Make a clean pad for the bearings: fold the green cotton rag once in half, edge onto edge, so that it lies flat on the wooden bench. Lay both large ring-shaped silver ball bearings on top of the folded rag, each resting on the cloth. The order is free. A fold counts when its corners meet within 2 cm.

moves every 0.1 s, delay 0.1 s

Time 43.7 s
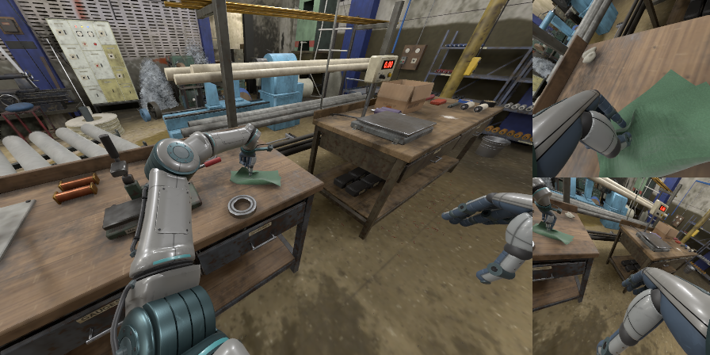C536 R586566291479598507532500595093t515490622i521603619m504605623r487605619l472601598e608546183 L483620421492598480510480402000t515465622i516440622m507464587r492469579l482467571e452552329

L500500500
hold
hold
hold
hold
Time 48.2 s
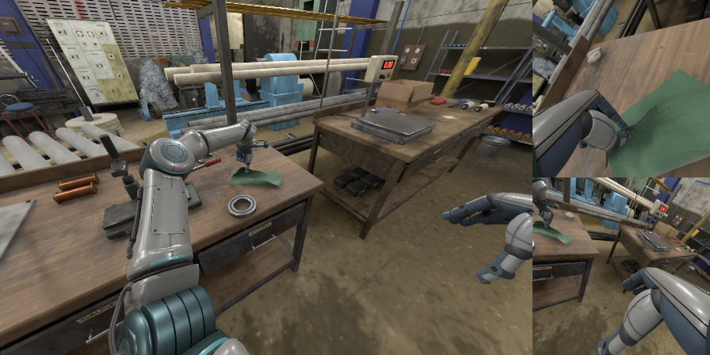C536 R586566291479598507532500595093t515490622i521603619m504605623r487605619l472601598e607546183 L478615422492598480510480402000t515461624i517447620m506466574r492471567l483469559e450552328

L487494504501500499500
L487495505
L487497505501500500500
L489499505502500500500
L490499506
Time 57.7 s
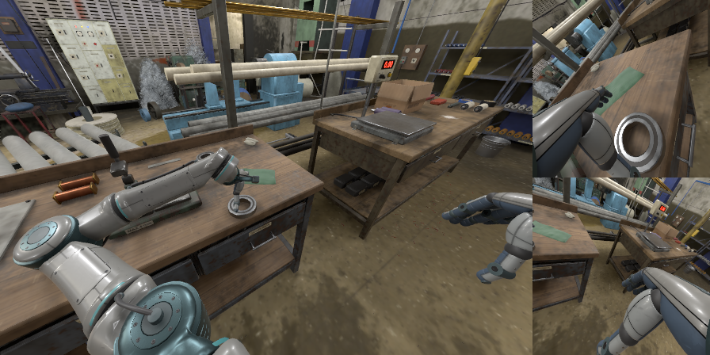C536 R586566291479598507532500595093t515490622i521603619m504605623r487605619l472601598e607546183 L480609368500600500492500400093t515537605i521370599m504369604r488371602l468378579e405578297

L503512498t500488509i500512510m500512510r500512509l503509509
L503519498t500490506l501504504
L503523497t500495502i500504503m500503502
L502521498
L500517500t500499499
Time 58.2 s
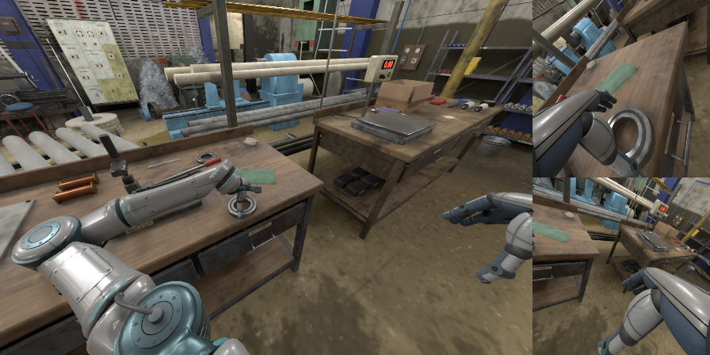C536 R586566291479598507532500595093t515490622i521603619m504605623r487605619l472601598e607546183 L482618367500600500492500400093t515522617i521384611m504383615r488383612l471387590e404578296

L500513500t500501500i500503501m500502501
L500510500t500501499i500501500m500501500
L500508500t501500500
L500505500t500499500i500499500m500499500
Li500499500
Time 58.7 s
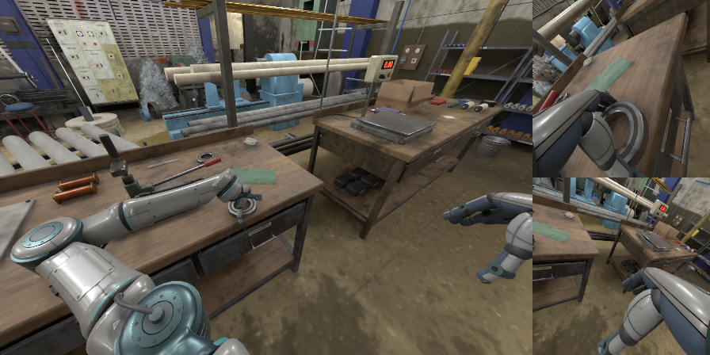C536 R586566291479598507532500595093t515490622i521603619m504605623r487605619l472601598e607546183 L481624367500600500492500400093t515522616i521386612m504384616r488383612l472387590e404578296

L500501500
hold
hold
L500502500
L500504500
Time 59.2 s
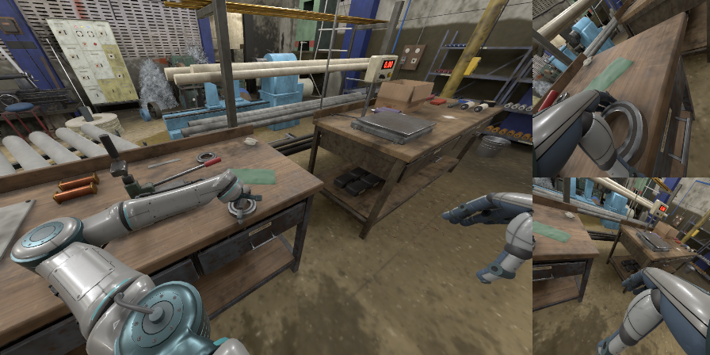C536 R586566291479598507532500595093t515490622i521603619m504605623r487605619l472601598e607546183 L481625367500600501492501400093t515522616i521385612m504383616r488383612l472387590e404578296

L500504500
Lm500501500
hold
Lt499499500
L500502500
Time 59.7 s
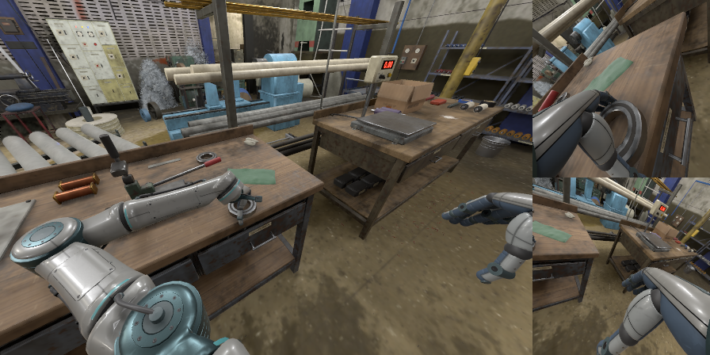C536 R586566291479598507532500595093t515490622i521603619m504605623r487605619l472601598e607546183 L482625367500600501492502400093t516522616i521384612m504383615r488383612l472387590e404578296

L500498500
L500495500i500507504m500506504r500503503l500505504
L500495501i500501501m500512507r500509506l500511508
L500497500t500501500m500511507r500510507l500511508
Lm500508503r500512505l500510506
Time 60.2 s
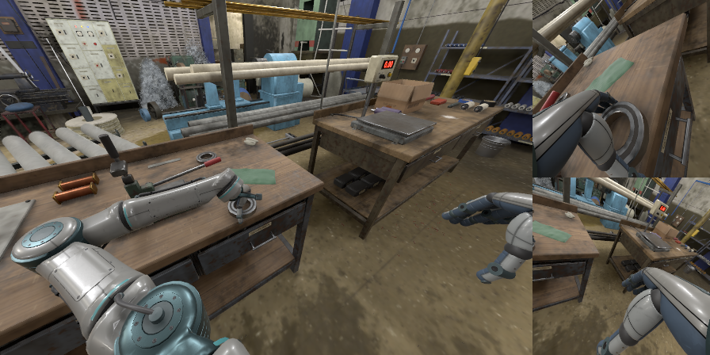C536 R586566291479598507532500595093t515490622i521603619m504605623r487605619l472601598e607546183 L482623367500600501492501400093t515522616i521387614m504389620r488388616l471395596e404578296

Lt501486505i500509503m500501499r500503501l501500500
Lt502468507i500518506m500506499r500505502l500499499
Lt503456506i499523507m500509501r500499500
Lt502461503i499518504r500505502
Lt501461501i499519504m500510502r501509503l500501501
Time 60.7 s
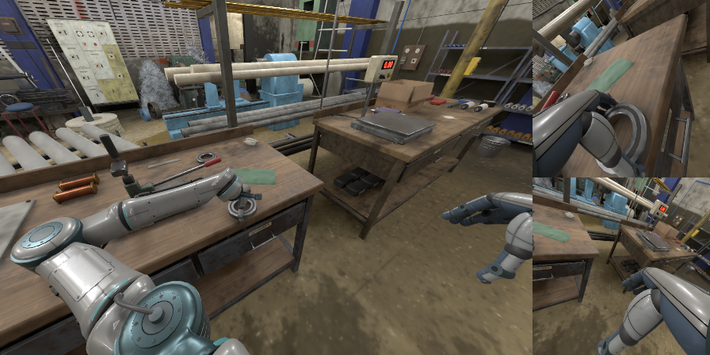C536 R586566291479598507532500595093t515490622i521603619m504605623r487605619l472601598e607546183 L481623367500600500492500400093t516512620i521394617m504394621r487392619l472398598e404578296

Lt499460501i500520505m500512503l500502502
hold
Lt498459501
hold
hold
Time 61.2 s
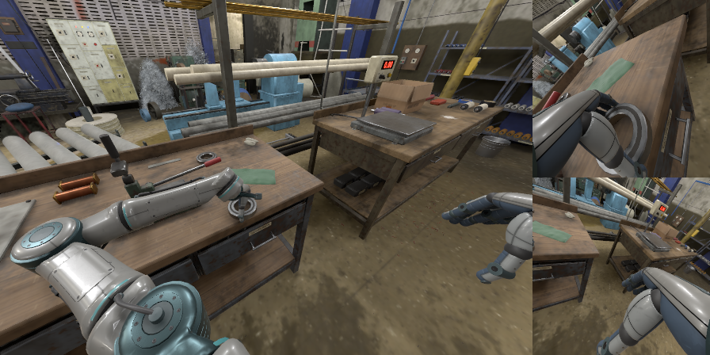C536 R586566291479598507532500595093t515490622i521603619m504605623r487605619l472601598e607546183 L482623367500600501492501400093t517512621i521395617m504395622r487394619l471400599e404578296

hold
hold
L500502501t497460500m501512501
hold
L500502501
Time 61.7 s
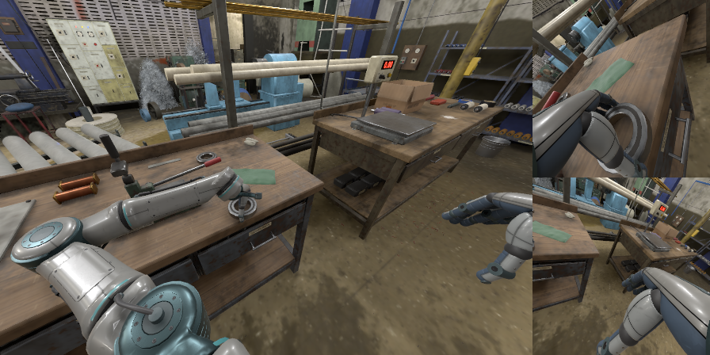C536 R586566291479598507532500595093t515490622i521603619m504605623r487605619l472601598e607546183 L481623367500600500492500400093t517511622i521393617m504394622r487394619l471400599e404578296

Lt495461499i500522504r502509503
hold
hold
Lt497480502i499511503m500507501r501505502
Lt500501500i499500500m499500500r500501500
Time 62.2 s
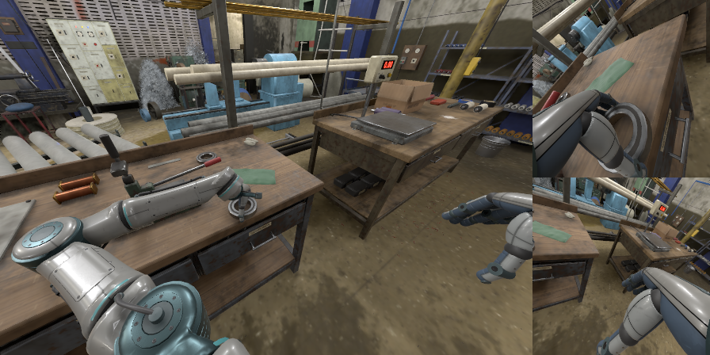C536 R586566291479598507532500595093t515490622i521603619m504605623r487605619l472601598e607546183 L482623367500600500492500400093t517511622i522393617m505393621r487392619l471400599e404578296

Lt500503499i500498499m500498499r500499499l500498499
Li500498499r500501500
Lt500500499m500499499
Lr500500499
L500499500m500501500
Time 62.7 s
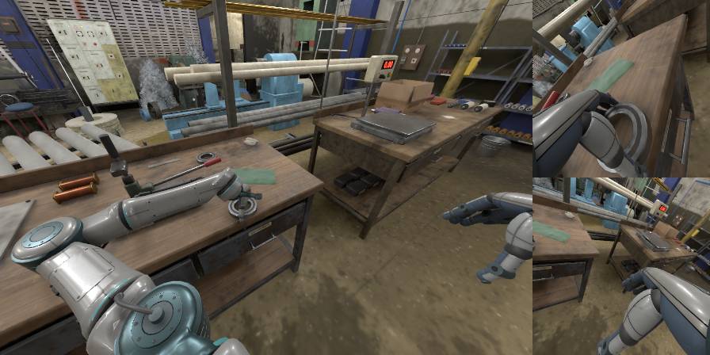C536 R586566291479598507532500595093t515490622i521603619m504605623r487605619l472601598e607546183 L481623367500600500492500400093t517514621i522390615m504391620r487391618l471399598e404578296

L500497501
L500497501t498488501i500511505m500510502r500511502l500503502
L500498500t498499500
Li500507503m500497499r500507502l500501500
Lt499483503i499505501m499500500r501496500l500498499
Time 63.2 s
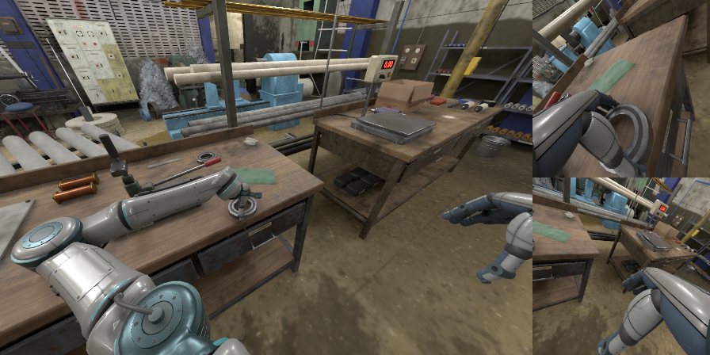C536 R586566291479598507532500595093t515490622i521603619m504605623r487605619l472601598e607546183 L481622367500600501492501400093t517514620i522394618m504395621r487399619l471401600e404578296

Lt500463503i499510502m500503501r501493499
Lt502450500i499518503m500510502r501496500
Lt502455499i499521504m500512502r500505502
Lt502454499i499526506m500517503r500508503l501502501
Lr500510503
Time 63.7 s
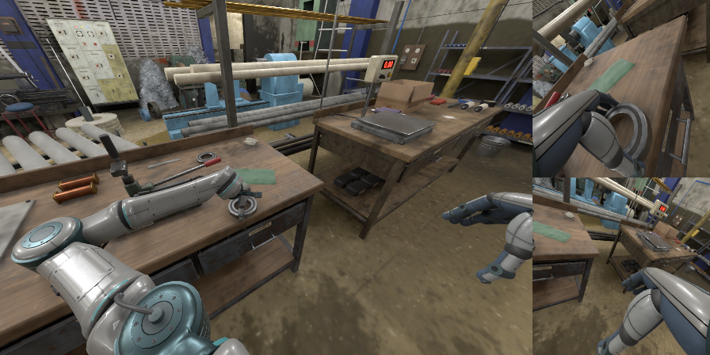C536 R586566291479598507532500595093t515490622i521603619m504605623r487605619l472601598e607546183 L481622367500600500492500400093t516508622i521392616m504391621r487393619l471399599e404578296

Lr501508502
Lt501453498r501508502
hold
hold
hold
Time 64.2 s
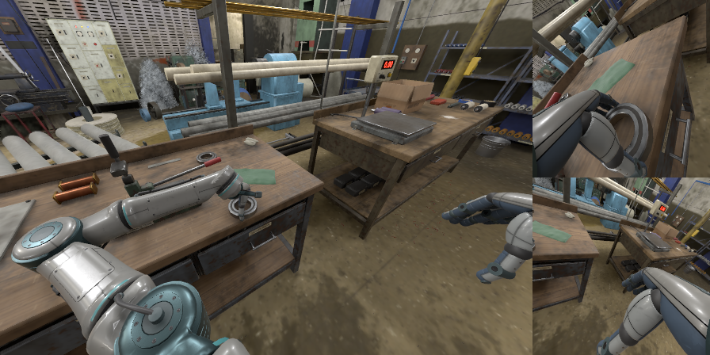C536 R586566291479598507532500595093t515490622i521603619m504605623r487605619l472601598e607546183 L481622367500600500492500400093t517509622i521392617m503393621r487395619l472401600e404578296

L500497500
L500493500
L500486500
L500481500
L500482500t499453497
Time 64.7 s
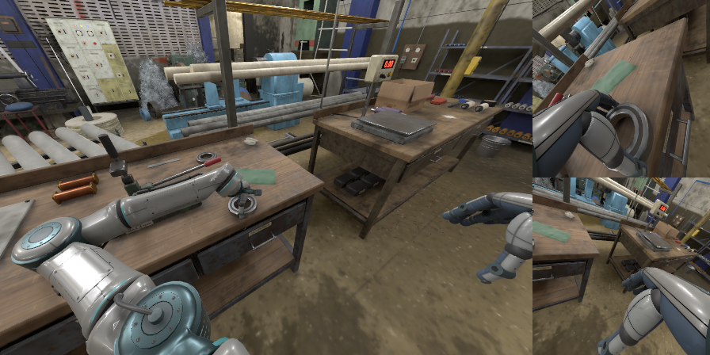C536 R586566291479598507532500595093t515490622i521603619m504605623r487605619l472601598e607546182 L481618367501600500492500400093t518508623i521394618m504393622r486396620l472401600e404578295

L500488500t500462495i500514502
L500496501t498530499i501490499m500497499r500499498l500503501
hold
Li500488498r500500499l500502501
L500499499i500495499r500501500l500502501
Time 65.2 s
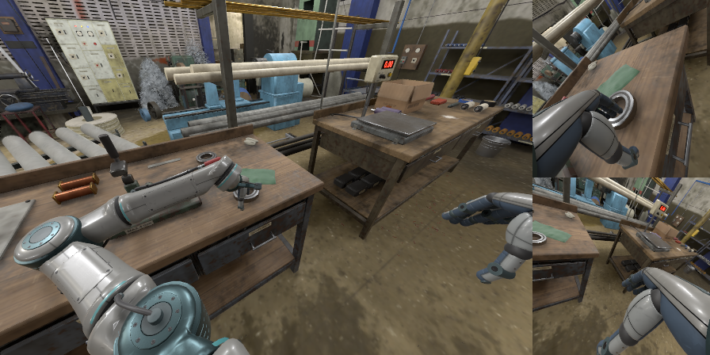C536 R586566291479598507532500595093t515490622i521603619m504605623r487605619l472601598e607546183 L481614367500600500492500400074t515494623i521407622m504403623r487401619l472404601e405578296

Ll500502501
Lt500502500l500501501
L500500500t500505500i500496499m500496500r500497500l500498499
L500496501500499500500t500515496i500485493m500484495r500484495l500487493
L500492501500497500500t500519494m500483494l500483489
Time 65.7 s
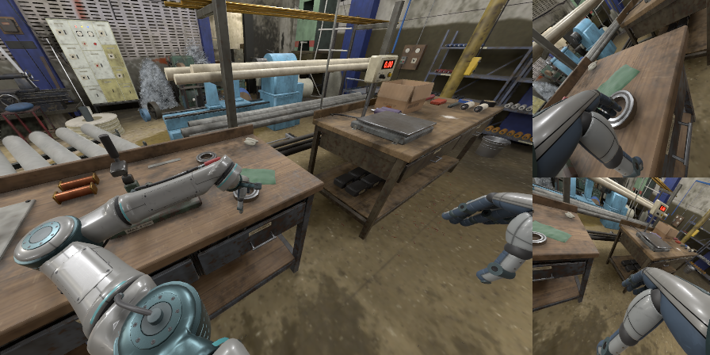C536 R586566291479598507532500595093t515490622i521603619m504605623r487605619l472601598e607546183 L481614367500600500492500400088t515504622i521401620m504400622r487400620l472404601e405578297

L500492503500493500500t501515495i500486493m500486494r500488495
L500495506500490500500t499508497i500493496r500493496
L500498509500486500500t500502499
L500499510500483500500t500501499
L500500510500483500500
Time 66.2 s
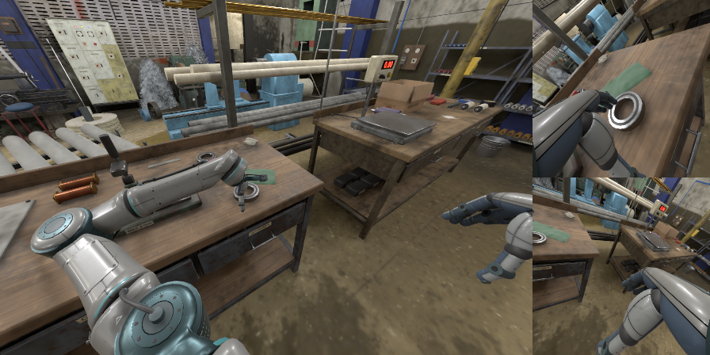C536 R586566291479598507532500595093t515490622i521603619m504605623r487605619l472601598e607546183 L481611370501600500511500401093t515522617i521385612m504383616r487383613l472388591e407577301

L500500511500483500500
L500499511500482500500
L500500510500482501500
L500500510500483501500
L500500511500483500500
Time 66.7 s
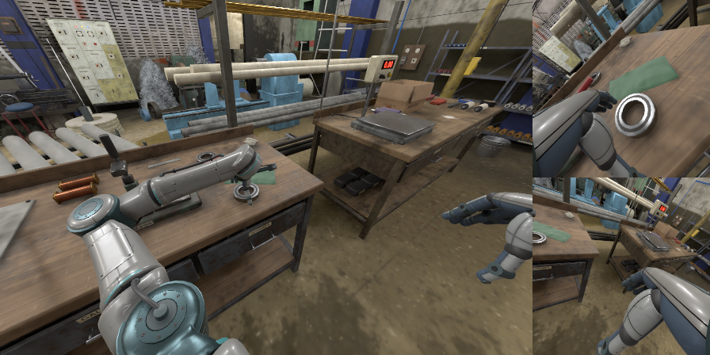C536 R586566291479598507532500595093t515490622i521603619m504605623r487605619l472601598e607546183 L481610376500600500544500410093t515522616i521385612m504383616r487382612l472388590e414577311

L500500511500483500500
L500500510500482500500
L500500510500482500500
L500500510500483501500
L500500510500482501500
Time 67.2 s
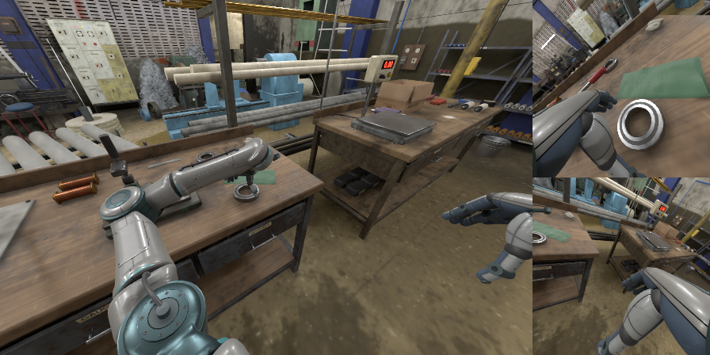C536 R586566291479598507532500595093t515490622i521603619m504605623r487605619l472601598e607546183 L481610382501600500571500429093t515522616i521385612m504383616r487382612l472388590e423579320

L500500510500482500500
L501501509499486500500
L501500507499490500500
L499499504500494500500
L498499501501497500500
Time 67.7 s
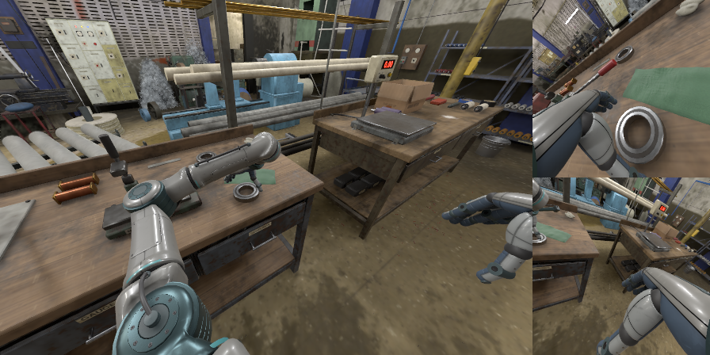C536 R586566291479598507532500595093t515490622i521603619m504605623r487605619l472601598e607546183 L481610386500600499587499451093t515522616i521385612m504383616r487382612l472388590e431578326

hold
hold
L501504503
L503509506
L504515508e504501502
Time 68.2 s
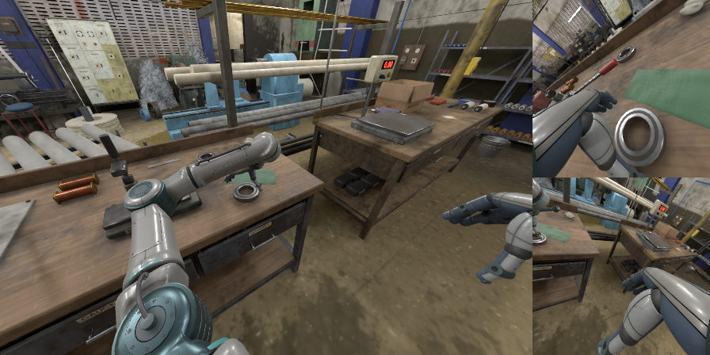C536 R586566291479598507532500595093t515490622i521603619m504605623r487605619l472601598e607546183 L481611387500600500588500452093t515522616i521385612m504383616r487382612l472388590e432578327

L504520508
L502520505
L500518502
L500515500
L500511500
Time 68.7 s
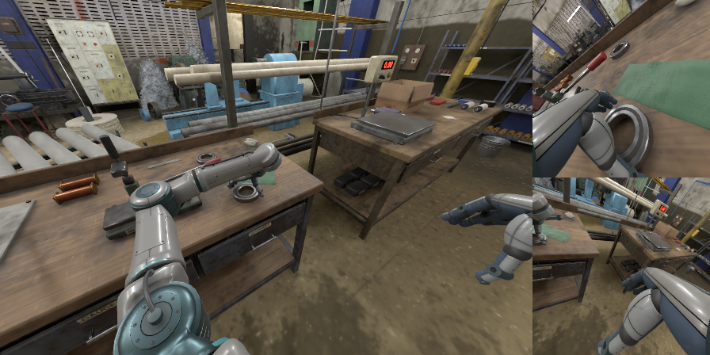C536 R586567291479598507532500595093t515490622i521603619m504605623r487605619l472601598e608546183 L482622390500600500588500452093t515522616i521385612m504383616r487382612l472388590e433580328

L500508500
L500506500
L500503500
hold
hold
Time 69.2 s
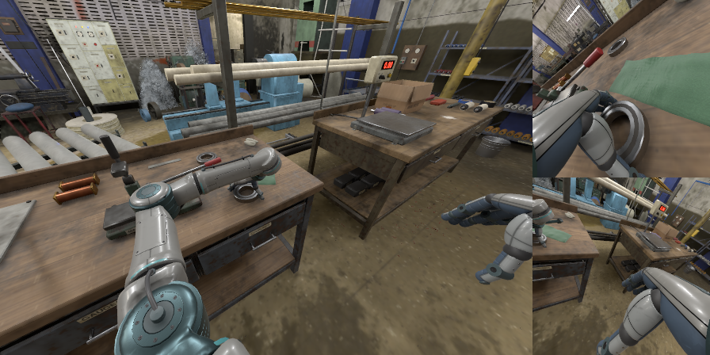C536 R586567291479598507532500595093t515490622i521603619m504605623r487605619l472601598e608546183 L482625390500600500588500452093t515522616i521385612m504383616r487382612l472388590e433581328

L500504500t499499500
L500505500m501500500
L500506500
hold
Lm501501501
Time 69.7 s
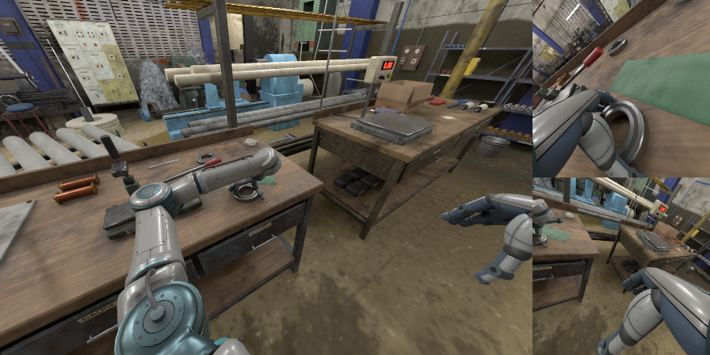C536 R586567291479598507532500595093t515490622i521603619m504605623r487605619l472601598e608546183 L483625391501600500588499452093t515522616i521385612m504382615r487382612l472388590e433581328

hold
L499505500m501502501
L499500500
L499495500t500497502i500506504m500507504r500507504l500505504
L500495500t500488506i500512507m500512507r500513507l500511508
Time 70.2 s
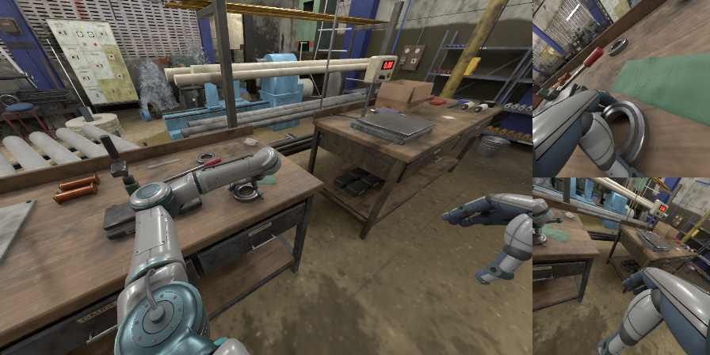C536 R586567291479598507532500595093t515490622i521603619m504605623r487605619l472601598e608546183 L482625390501600500588499452093t515521616i521385612m505384616r487383612l472388591e433581327

Li500512507m499512506r500513506
Li500507503m500512503r500511504l500510506
Lt500493502i500505502m500500499r500498499l500503502
Lt500483503i499513504m500502500r500504501l500501501
Lt502466503i499521505m500506501r500505502
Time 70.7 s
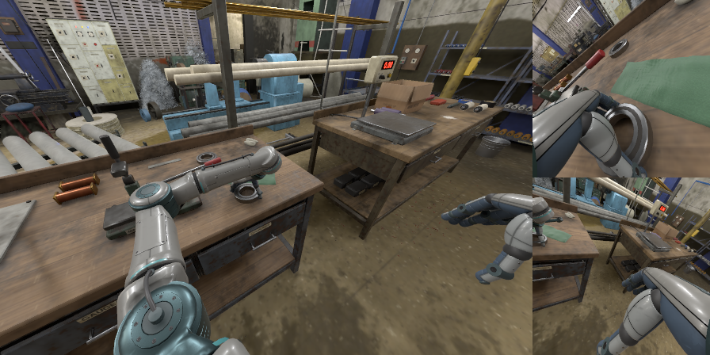C536 R586567291479598507532500595093t515490622i521603619m504605623r487605619l472601598e608546183 L482623390500600500588500452093t515514620i521393617m504395621r487394618l472400599e433580327

Lt502461502i499523505m500511502r501509503
Lt502461501i499525505m500516502l500502501
Lt500458499i499527505r501507502l500504502
Lt499458499
Lt497458499
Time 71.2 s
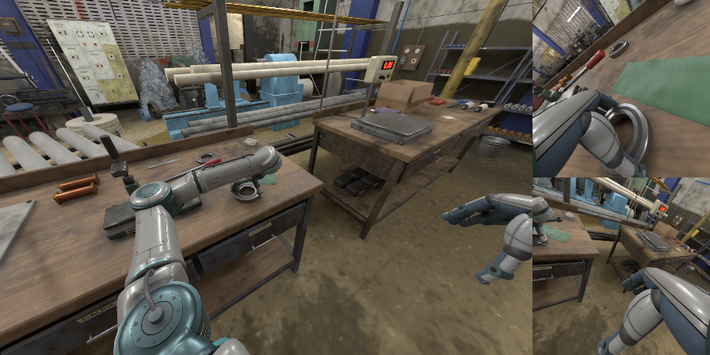C536 R586567291479598507532500595093t515490622i521603619m504605623r487605619l472601598e608546183 L483623390500600501588500452093t517511622i521395618m503395622r487396619l472403601e433580328

hold
Lm502517502
hold
Lt496459498
hold
